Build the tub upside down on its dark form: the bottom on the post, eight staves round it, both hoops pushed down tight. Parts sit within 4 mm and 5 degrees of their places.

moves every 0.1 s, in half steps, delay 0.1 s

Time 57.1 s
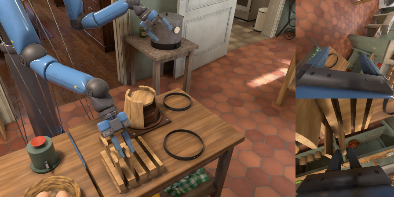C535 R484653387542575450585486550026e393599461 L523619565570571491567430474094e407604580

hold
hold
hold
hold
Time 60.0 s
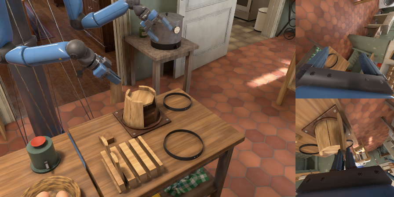C535 R469640484558576529470487594012e355603480 L523618565570571491567430474094e407604580

R571520553500466500500
R577528520502472501500
R557530494501484502500
R529528485499494502500
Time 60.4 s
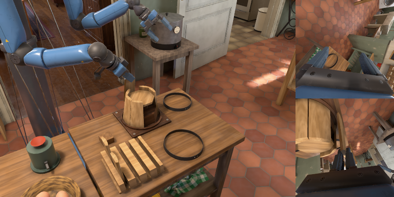C535 R483644494550576542449486585012e373604477 L523619565570571491567430474094e407604580

R509516488
hold
R498498499
R500500500
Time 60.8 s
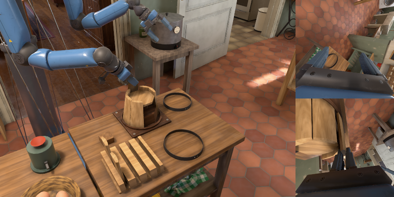C535 R485647492549576543448486584012e378604477 L523618565570571491567430474094e407604580

hold
R503504497501500498500
R504508493
R503512490502502499500
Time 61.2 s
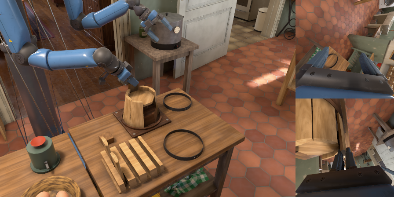C535 R486648491549576543448487584012e378604477 L523619565570571491567430474094e407604580

R504516491
R503518495501500498500
R503514497
R501510498
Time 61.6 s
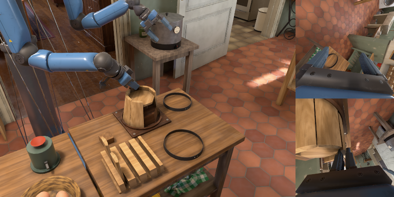C535 R487652490550575543448486584012e378604476 L523618565570571491567430474094e407604580

R500508500500500500510
hold
hold
hold
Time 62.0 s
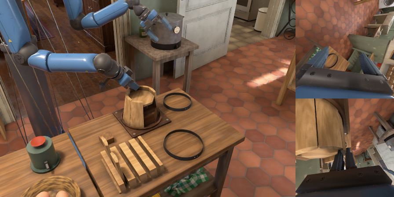C535 R487652489551574543448486584012e378604476 L522618565570571491567430474094e407604580

hold
R502500501500500500500
hold
hold
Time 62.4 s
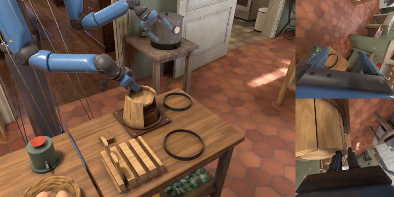C535 R487653489550575543448486584022e378604476 L523619565570571491567430474094e407604580

hold
hold
R501486498
R504468493500502500504
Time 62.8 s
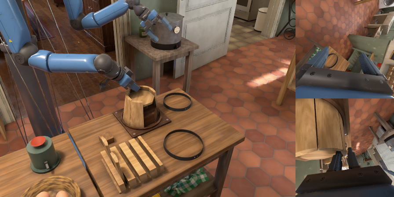C535 R487653489550575543448486584022e378604476 L523618565570571491567430474094e407604580

R512454478500506500500
R521450460500510500500
R530464431499520502500
R539482407499528502500
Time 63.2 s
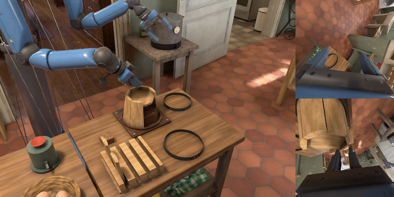C535 R490643483553575540453486587026e380603475 L523618565570571491567430474094e407604580

R540490393499532502500
R537494388500534500500
R529496388500534500500
R523494388500532500500
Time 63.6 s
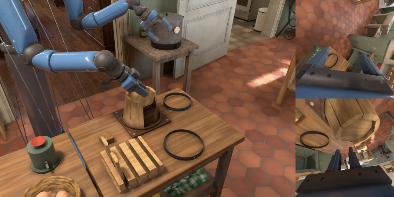C535 R498641459560575526476486596026e387602471 L523619565570571491567430474094e407604580

R517496387499532502500
R513498386499532502500
R509498385500532500500
R502500387500530500500
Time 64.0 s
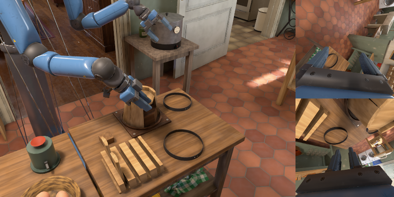C535 R502641434564576512500485599026e393600465 L523619565570571491567430474094e407604580

R499502409498524499500
R498500437498518499500
R498498468
R498500491
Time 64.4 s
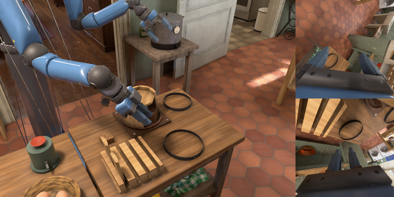C535 R501641416566576501516485598026e396598460 L523619565570571491567430474094e407604580

hold
hold
hold
B501502498
B503508492
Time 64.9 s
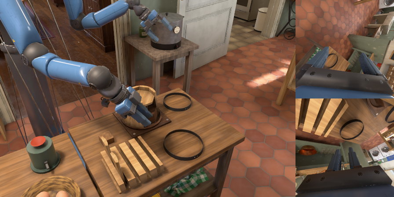C535 R501641416565576501516485598026e396598459 L523619565570571491567430474094e407604580

B507516482
B511524472
B515531464
B518538456
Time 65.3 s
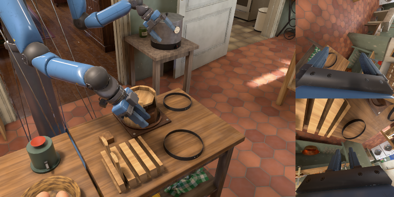C535 R499641413566575498521485597026e397598463 L528618561570570487565430470094e414604583

B522544448
B525549442
B527553436
B529556432
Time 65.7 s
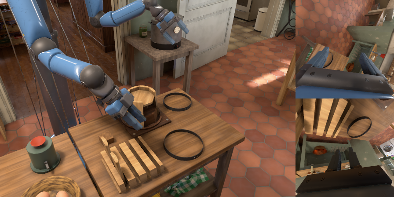C535 R494641410564576487535485592026e400598474 L545618551567571476560430461094e435604589

B531558429
B532560428
B532561426
B532561426
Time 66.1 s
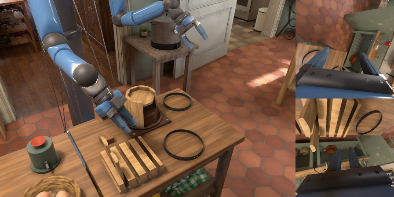C535 R485641404560576474554485583026e407598487 L566618532560571463550430449094e466604592

B531559429
B529556433
B527552436
B525548441
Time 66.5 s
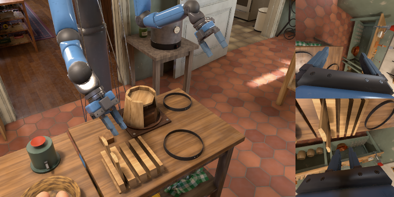C535 R476641401553576461571486569026e418598499 L583619508550571451538430439094e498604589

B522543448
B519538455
B515531463
B511524472
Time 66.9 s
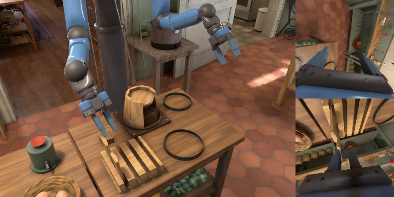C535 R469641400546576453581486556026e427598506 L591619487542571443528430434094e521604581

B507516481
B503508491
hold
hold
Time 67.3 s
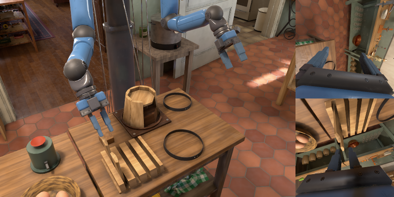C535 R466641400543576451585486551026e430598508 L594619479538571441524430432094e529604577

hold
hold
hold
R502502501
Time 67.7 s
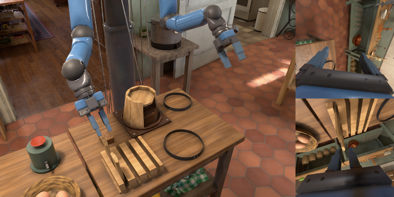C535 R465641400543576451585485551026e430598508 L592618480538571440523430432094e529604578

R498514499500502500500
R494528500
R494542500500502500500
R496550501500504500500
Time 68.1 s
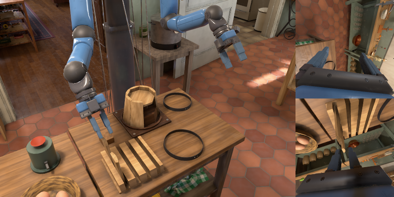C535 R465644400543576450585485551026e430598508 L593619480538571441523430432094e529604578

R499542502
R501526502
R501510502
hold
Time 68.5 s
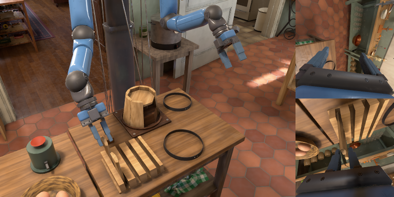C535 R465653400542576450586485549026e430598508 L593619480538571441523430432094e529604578

R500500500
R500500500500500500474
hold
hold
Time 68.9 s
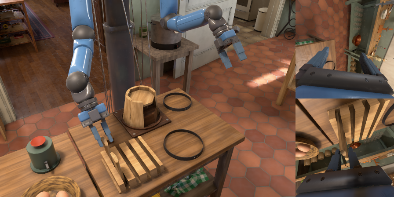C535 R465653400542576450586485549026e430598508 L593619480538571440523430432094e529604578

hold
hold
hold
R498496499
R498484499
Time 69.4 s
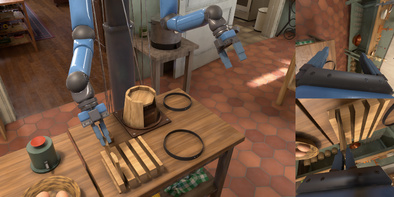C535 R465653400542576450586486549012e430598508 L593619480538571441523430432094e529604578

R497466497
R493444496
R494432498
R516450510500506500500
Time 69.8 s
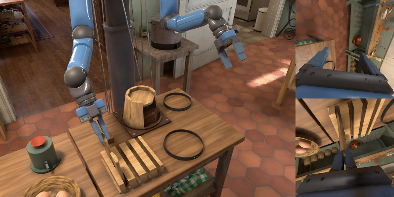C535 R464646399542576450586485549012e430598508 L593619480538571441523430432094e529604578

R542474528500512500500
R562490549499520502500
R571496568499526502500
R575498577500526500500
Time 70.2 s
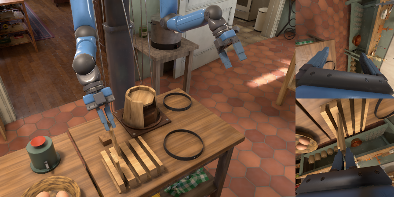C535 R471639405536576446590486541012e432600514 L593619480538571441523430432094e529604578

R572498581501526498500
R570500580501526498500
R570500580500524500500
R570500580500524500500
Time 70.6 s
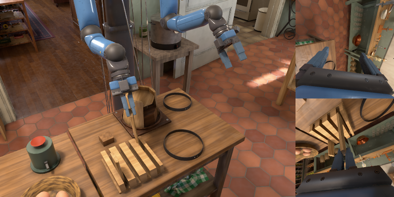C535 R488639422524576440597486522012e434603527 L593619480538571441523430432094e529604578

R570500580501526498500
R570500580501526498500
R570500582500524500500
R565502583500524500500
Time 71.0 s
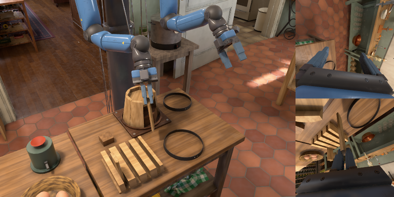C535 R503639440513576436599486503012e437603531 L593619480538571441523430432094e529604578

R557504585501526498500
R526514589502526499500
R496524588502522501500
R478532562500514500500
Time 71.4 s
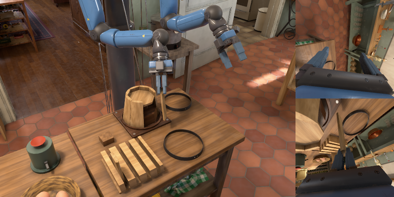C535 R515640459500576435598486484012e443602533 L593619480538571441523430432094e529604578

R471534532
R481524511
R491510502502502501500
hold
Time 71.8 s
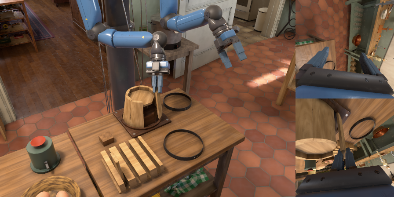C535 R510647468496576435597486478012e438603537 L593618480538571440523430432094e529604578

R502498501500500500500
hold
hold
hold
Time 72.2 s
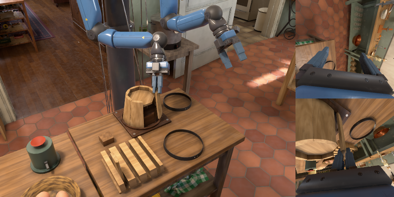C535 R510647468496576435597487478012e439603537 L593619480538571441523430432094e529604578

R498500499
hold
R496502499
R496500499
